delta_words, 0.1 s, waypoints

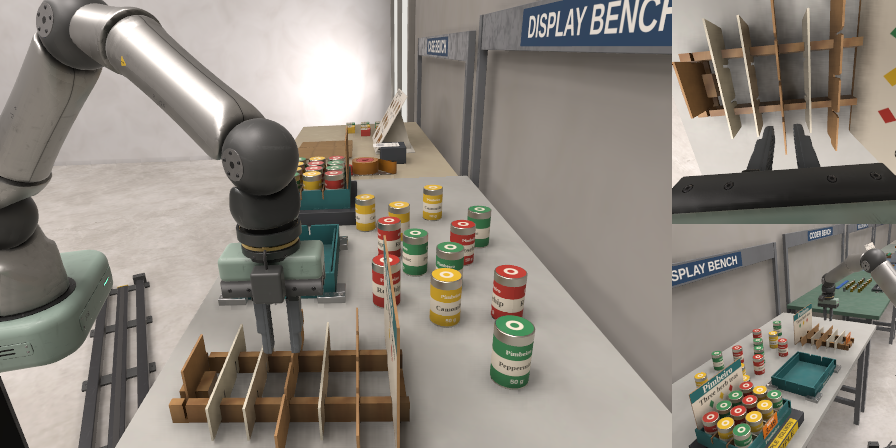R -81 323 451, 0 100 0, 100 0 -4, 22. Base. Camera 449, -2 36 93, 100 5 0

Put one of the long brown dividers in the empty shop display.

R left 1 down 28 away 6 tipaway 0 B500500500
